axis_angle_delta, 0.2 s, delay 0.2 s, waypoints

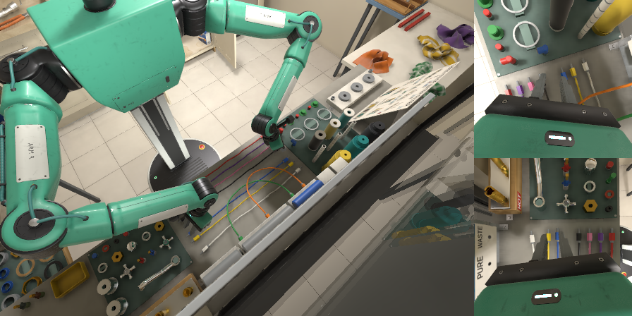R 548 -163 112, 6 -50 -87, -99 -14 0, 24. L 504 353 88, 24 44 -87, 88 -47 0, 30. Base. Camera 756 -107 923, -35 28 -89, 63 78 0

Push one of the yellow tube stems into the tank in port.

right position: 2.1 0.0 -5.9; rotation: 0.02 -0.03 -1.00 7.0
left position: 6.0 -0.2 -4.0; rotation: 0.00 0.04 1.00 6.6
base: 0.0 0.0 0.0
